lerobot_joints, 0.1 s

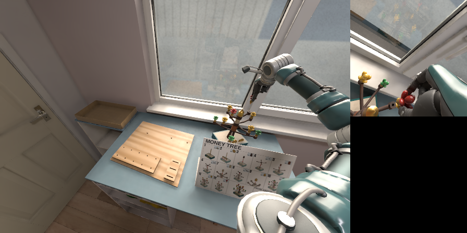R joints 67 97 -55 78 65 -75 39, 398 -710 1279, -3 -2 -100, 54 -84 0, 11, tips 15 27 124, 16 62 125, 6 45 63, -10 43 57, -22 42 51. Torso joints 887. Base. Head -30 40. Camera 125 -51 1618, 66 -38 -64, -50 -87 0
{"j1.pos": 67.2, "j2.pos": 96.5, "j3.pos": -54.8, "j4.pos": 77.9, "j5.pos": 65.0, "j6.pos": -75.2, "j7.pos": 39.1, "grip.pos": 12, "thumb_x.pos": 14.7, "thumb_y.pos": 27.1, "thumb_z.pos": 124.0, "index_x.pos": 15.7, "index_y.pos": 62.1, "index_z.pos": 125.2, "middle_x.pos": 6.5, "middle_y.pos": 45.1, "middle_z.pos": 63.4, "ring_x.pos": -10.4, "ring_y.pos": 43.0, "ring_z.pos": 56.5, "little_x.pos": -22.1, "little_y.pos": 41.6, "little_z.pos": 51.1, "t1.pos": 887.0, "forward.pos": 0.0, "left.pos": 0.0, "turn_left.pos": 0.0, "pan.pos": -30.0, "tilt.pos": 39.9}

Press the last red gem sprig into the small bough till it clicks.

{"j1.pos": 64.3, "j2.pos": 97.9, "j3.pos": -59.2, "j4.pos": 76.4, "j5.pos": 66.2, "j6.pos": -68.5, "j7.pos": 42.3, "grip.pos": 0, "thumb_x.pos": 15.7, "thumb_y.pos": 42.1, "thumb_z.pos": 120.0, "index_x.pos": 17.7, "index_y.pos": 47.1, "index_z.pos": 120.2, "middle_x.pos": 6.4, "middle_y.pos": 44.9, "middle_z.pos": 63.3, "ring_x.pos": -10.4, "ring_y.pos": 43.1, "ring_z.pos": 55.6, "little_x.pos": -21.5, "little_y.pos": 41.0, "little_z.pos": 51.6, "t1.pos": 887.1, "forward.pos": 0.0, "left.pos": 0.0, "turn_left.pos": 0.0, "pan.pos": -30.0, "tilt.pos": 39.9}
